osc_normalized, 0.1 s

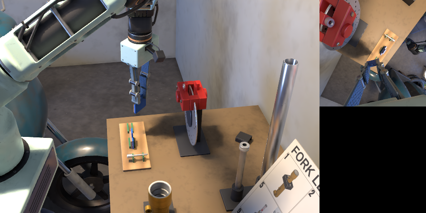R 436 -242 152, 2 4 -100, -86 51 0, 23. Base. Camera -498 -380 810, 80 7 -60, 8 -100 -1

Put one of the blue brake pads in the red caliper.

[-0.022, -0.041, 0.082, -0.007, 0.007, -0.353, 1.00, 0.000, 0.000, 0.000]
